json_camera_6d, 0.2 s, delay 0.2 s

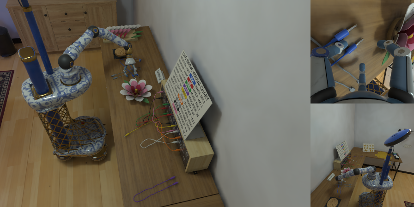R -207 -262 2111, 14 96 23, -40 27 -88, 80, tips 0 -48 146, 42 24 147, -42 24 147. Base. Camera 1430, 5 -67 -74
{"arm": {"position": [-0.207, -0.262, 2.111], "rotation": [0.907, -0.036, -0.421, -0.397, 0.267, -0.878], "gripper": 0.080, "thumb": [0.000, -0.048, 0.146], "index": [0.042, 0.024, 0.147], "middle": [-0.042, 0.024, 0.147]}, "base": [0.000, 0.000, 0.000]}

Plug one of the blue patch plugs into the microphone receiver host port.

{"arm": {"position": [-0.190, -0.271, 2.120], "rotation": [0.907, -0.024, -0.421, -0.400, 0.264, -0.878], "gripper": 0.081, "thumb": [0.000, -0.048, 0.147], "index": [0.042, 0.024, 0.147], "middle": [-0.042, 0.024, 0.147]}, "base": [0.000, 0.000, 0.000]}
